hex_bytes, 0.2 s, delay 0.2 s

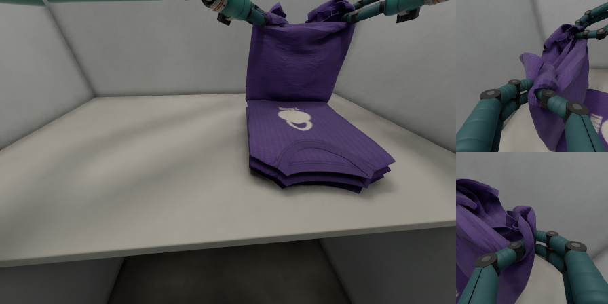R 334 -38 557, -42 22 88, 79 -38 48, 2, tips 0 -10 144, 12 10 145, -12 9 145. L 87 -29 552, 69 23 68, 58 37 -72, 0, tips 0 10 144, 12 -6 145, -12 -7 145. Base. Head 10 38. Camera 246, 0 62 79, 100 0 0

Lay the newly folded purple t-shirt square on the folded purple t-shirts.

7F87A67A08198037ACFFF8008008008008008008008008007F58517B27E880A850FFF800800800800800800800800800800800800800800
